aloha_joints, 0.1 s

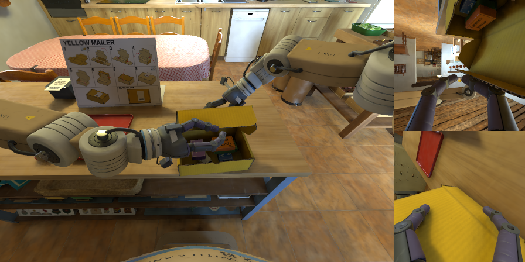R joints 102 13 -115 56 -39 55 -143, 492 -46 105, -17 67 -72, 45 -60 -66, 105, tips 0 -66 144, 0 55 147. L joints 93 33 -105 138 0 -40 3, 343 -51 208, 42 -87 -26, 89 44 -7, 7, tips 0 12 142, 0 -11 148. Torso joints 463. Base. Head 0 48. Camera 104 0 480, 67 0 -75, 0 -100 0
[1.615, 0.575, -1.830, 2.406, -0.009, -0.707, 0.049, 0.06, 0.000, 0.012, 0.142, 0.000, -0.011, 0.148, 1.780, 0.221, -2.014, 0.980, -0.687, 0.956, -2.494, 0.83, 0.000, -0.066, 0.144, 0.000, 0.055, 0.147, 0.463, 0.000, 0.000, 0.000, 0.000, 0.839]

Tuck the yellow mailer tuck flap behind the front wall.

[1.618, 0.562, -1.822, 2.392, -0.015, -0.741, 0.180, 0.08, 0.000, 0.018, 0.143, 0.000, -0.003, 0.143, 1.782, 0.221, -2.017, 0.994, -0.687, 0.947, -2.503, 0.70, 0.000, -0.059, 0.146, 0.000, 0.055, 0.146, 0.463, 0.000, 0.000, 0.000, 0.000, 0.838]
